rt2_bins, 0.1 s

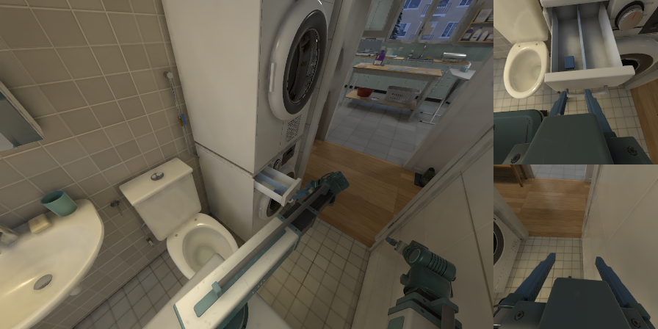R 631 -209 836, 70 -4 -71, -7 -100 0, 80. L 625 227 814, 0 60 -80, 100 0 0, 35. Camera 27 56 1478, 59 51 -63, 65 -76 0

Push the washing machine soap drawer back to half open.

0 128 128 128 128 128 128 0 128 130 128 128 128 128 142
